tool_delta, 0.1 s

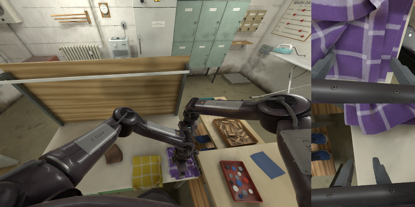R 204 665 371, 0 100 -1, -99 0 -13, 36. L 138 735 187, 1 100 -4, 13 -5 -99, 107. Base. Head 9 45. Camera 1551, 0 71 71, 100 0 0

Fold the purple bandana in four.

R500500500 L499508500492500500499 B500500500
